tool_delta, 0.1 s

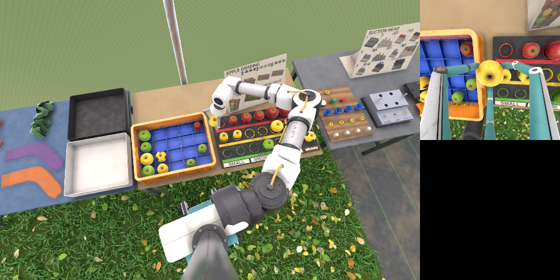R 23 1088 536, -10 99 4, 94 11 -33, 57, tips 0 -34 198, 30 18 199, -31 18 199. Base. Camera 1253, 0 93 36, 100 0 0

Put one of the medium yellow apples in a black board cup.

R518565502499500500486t500525494i465479487m534479488 B500500500
